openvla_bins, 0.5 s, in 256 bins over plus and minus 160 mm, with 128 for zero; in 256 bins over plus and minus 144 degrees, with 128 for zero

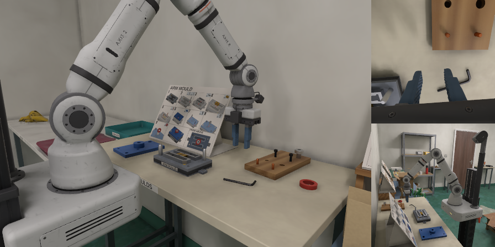R 186 67 836, 1 98 21, 68 15 -72, 34. Camera 344, -2 -98 -21

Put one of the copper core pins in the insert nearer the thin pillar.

196 149 109 128 128 128 79
